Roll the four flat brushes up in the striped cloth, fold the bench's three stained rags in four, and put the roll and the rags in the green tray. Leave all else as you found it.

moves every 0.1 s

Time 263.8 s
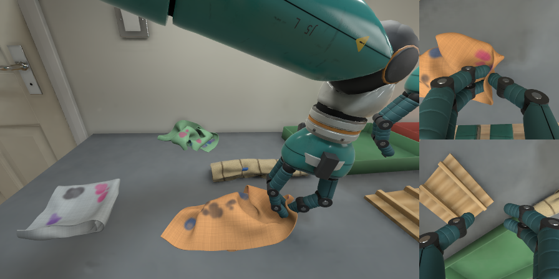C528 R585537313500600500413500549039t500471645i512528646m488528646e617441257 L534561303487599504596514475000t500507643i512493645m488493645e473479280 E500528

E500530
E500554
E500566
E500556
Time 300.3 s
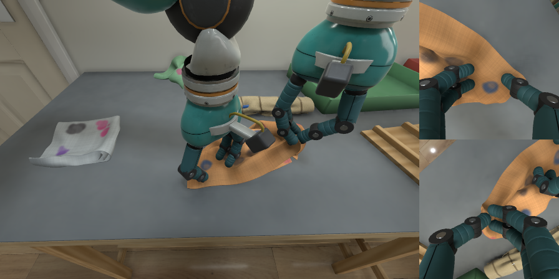C545 R534545300500600500413500550000t500494642i512506645m488506645e587437281 L501562296503600502428504431036t500525644i512472647m488473647e432471290 E500545

Lt500510502
Lt500504502i500500499m500501500
Lt500498500i500504499m500504499
L499503499t500493498i500508498m500507498
L499503500t500491498i500509498m500508498
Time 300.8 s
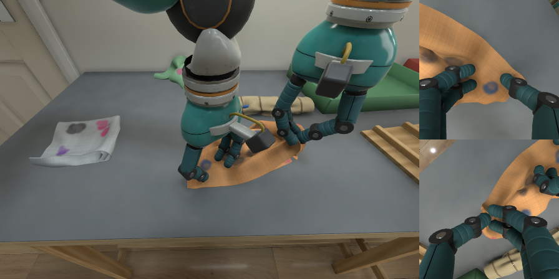C545 R534545300500600500413500550000t500494642i512506645m488506645e587437282 L501562295503600502427503431029t500523644i512475646m488477646e432471290 E500545

Lt500494499i500506499m500505499
Lt500494499i500504500m500504500
Lt500495499i500504500m500503500
L501502502t500495499i500504500m500503500
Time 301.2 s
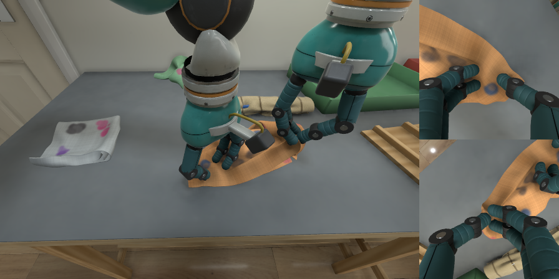C545 R534545300500600500413500550000t500494642i512506645m488506645e587437281 L501562295503600502427504431020t500518643i512479645m488482645e432471290 E500545

Lt500495499i500504499m500503499
L501501501t500498500i500502500m500501500
Li500502500m500501500
Lt500500501m500500501
L501501501t500498500i500503500m500501500
Lt500493498i500506499m500505499
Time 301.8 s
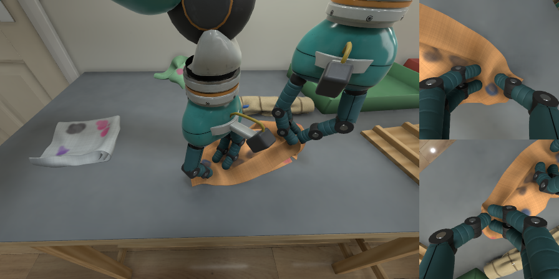C545 R534545300500600500413500550000t500494642i512506645m488506645e587437281 L501562296503600502427504431016t500516643i512482645m488484645e432471290 E500545

L501502501t500491497i500507498m500506498
Lt500494498i500506499m500505499
Lt500499501i500504500m500502501
Lt500503502i500502500m500499501
Lt500504503i500501501
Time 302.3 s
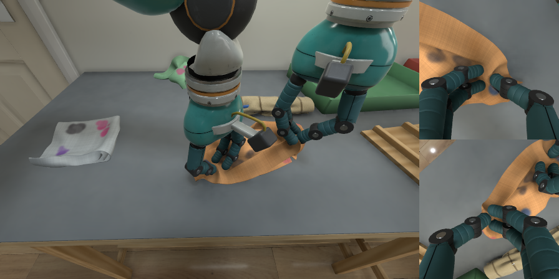C545 R534545300500600500413500550000t500494642i512506645m488506645e587437281 L502562296503600503428504431007t500510643i512485645m488488645e432471290 E500545

Lm500498501
hold
Lt500503501
Li500500501
L499501499500501501500m500499501
L499499499500502500500t500504502i500499501m500497501
L500497498500503500500t500507502i500497501m500495501
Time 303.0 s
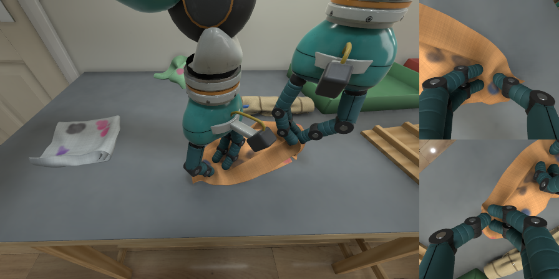C545 R534545300500600500413500550000t500494642i512506645m488506645e587437281 L501562296503600503426504433013t500514645i512484647m488485646e432471290 E500545

L501495498501504500500t500507501i500496500m500494500
L501495499501503499500t500507500i500495500m500494500
L500497500t500506500i500495500m500494500
Lt500505500i500495500
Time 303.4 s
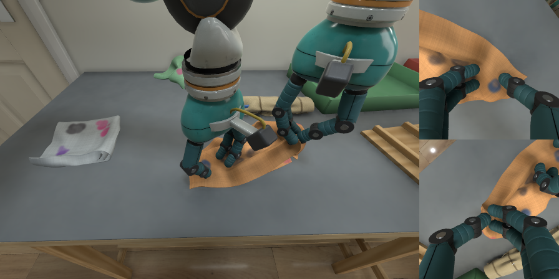C545 R534545300500600500413500550000t500494642i512506645m488506645e587436281 L502560296504600503424506435027t500522645i512479647m488479646e432469290 E500545

L500499499t500506500i500495500m500495500
Lt500505500i500495500m500495500
L499499499500500501500t500506500i500494500m500494500
Lt500505500i500495500m500495500
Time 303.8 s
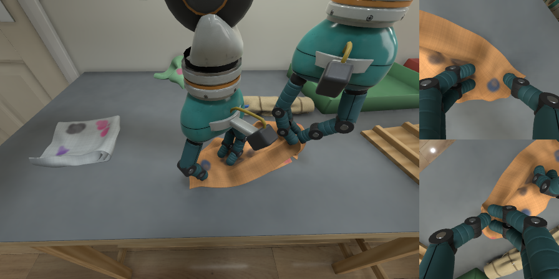C545 R534545300500600500413500550000t500494642i512506645m488506645e587437281 L501559295504600503424505435039t500529645i512473647m488473646e432469290 E500545

Lt500505500i500494500m500494500
Li500496500
L500502500
L500505500t500501500
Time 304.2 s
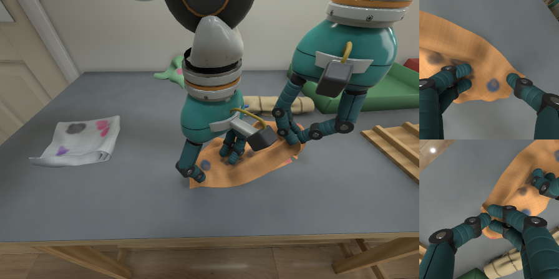C545 R534545300500600500413500550000t500494642i512506645m488506645e587437281 L501560295503600503424505435047t500532645i512468647m488468646e432469290 E500545

L500507500
L500506500
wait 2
Lt500499500i500501500m500501500
L501502501t500495499i500504499m500504499
